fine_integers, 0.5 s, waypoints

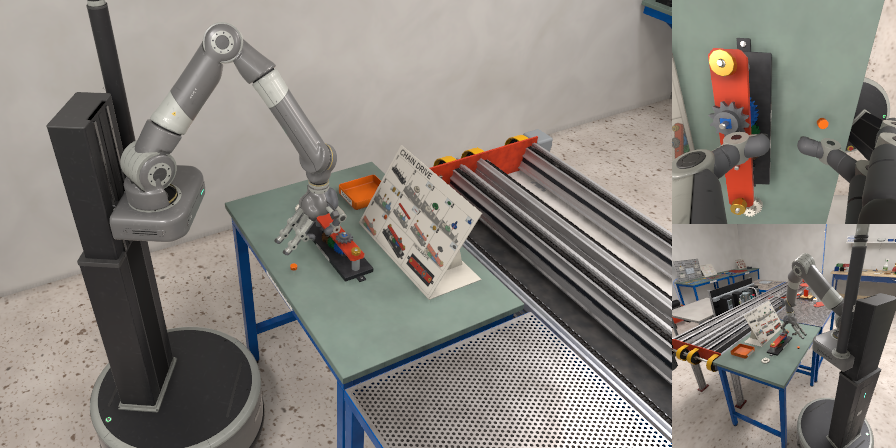R 518 80 107, 0 0 -100, -84 -54 0, 32, tips 0 -29 158, 30 122 159, 0 26 161, -30 122 159. Base. Camera 704 -1501 1352, -7 80 -60, 100 9 0
51757,8026,10731,-27538,15120,-39,3219,0,-2899,15832,3034,12211,15934,0,2650,16067,-3034,12212,15934,0,0,0

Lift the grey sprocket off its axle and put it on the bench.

58808,10789,11294,-27537,15108,-53,3263,0,-2929,15820,3034,12544,15607,0,2669,16059,-3034,12544,15607,0,0,-1
